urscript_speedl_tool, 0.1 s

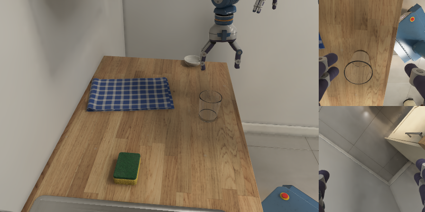R 533 419 1384, -4 100 -6, -79 -7 -61, 126, tips 0 -75 146, 12 74 147, -12 74 147. L 225 467 878, 6 99 -8, 100 -7 -6, 102, tips 0 60 146, 12 -59 147, -12 -59 147. Camera 646, 1 60 80, 100 -2 0

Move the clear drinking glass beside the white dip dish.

speedl(in_tool([0.000, 0.000, 0.000, 0.00, 0.00, 0.00]), a=5) # right
rq_move(0) # right
set_thumb([0.000, 0.000, 0.000]) # right
set_index([0.000, 0.000, 0.000]) # right
set_middle([0.000, 0.000, 0.000]) # right
speedl(in_tool([-0.073, -0.015, 0.025, 0.22, -0.09, 0.58]), a=5) # left
rq_move(34) # left
set_thumb([0.000, 0.000, 0.000]) # left
set_index([0.000, 0.000, 0.000]) # left
set_middle([0.000, 0.000, 0.000]) # left
